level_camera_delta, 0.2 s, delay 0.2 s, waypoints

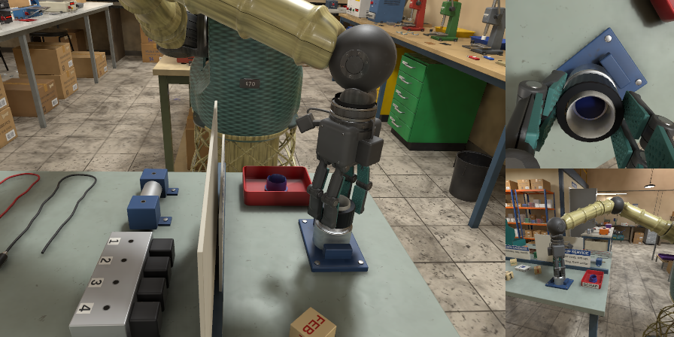R 148 326 504, 0 100 0, 78 0 62, 57. Base. Camera 1270, 2 46 89, 100 -4 0

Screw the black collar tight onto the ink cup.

R500502502499599501495 B501500500
